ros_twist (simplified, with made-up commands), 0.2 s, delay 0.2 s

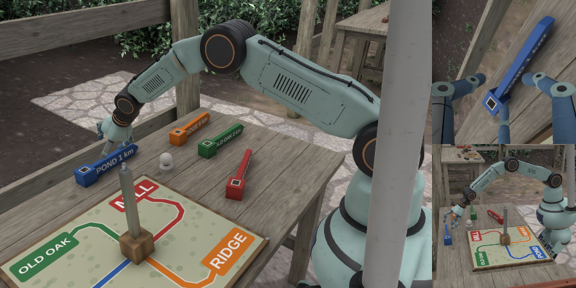R 751 111 846, 57 3 -82, -82 -2 -58, 64, tips 0 -40 146, 34 20 146, -34 20 146. Base. Camera -99 651 1434, 51 -68 -52, -80 -60 1

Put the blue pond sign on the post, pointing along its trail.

twist: {linear: {x: 0.001, y: -0.004, z: 0.003}, angular: {x: -0.03, y: 0.01, z: 0.03}}
gripper: {position: 0.064}
thumb: {thumb_x: 0.000, thumb_y: 0.000, thumb_z: 0.000}
index: {index_x: 0.000, index_y: 0.000, index_z: 0.000}
middle: {middle_x: 0.000, middle_y: 0.000, middle_z: 0.000}
cmd_vel: {linear: {x: 0.000, y: 0.000}, angular: {z: 0.00}}
